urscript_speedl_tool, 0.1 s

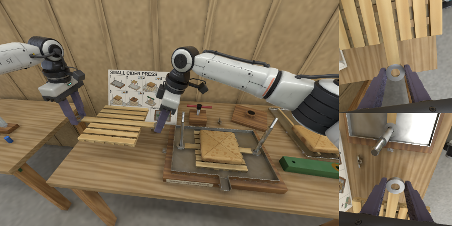R -37 355 383, -31 95 5, -13 1 -99, 40. L -368 355 424, -7 100 1, -13 0 -99, 40. Base. Head 0 38. Camera 1299, 0 62 79, 100 0 0

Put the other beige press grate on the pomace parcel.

speedl(in_tool([0.034, -0.012, -0.214, -0.01, -0.11, 0.00]), a=5) # right
rq_move(254) # right
speedl(in_tool([0.096, -0.009, -0.194, 0.02, 0.31, 0.00]), a=5) # left
rq_move(196) # left
set_base([0.000, 0.000, 0.00])
set_head([0.00, 0.00])
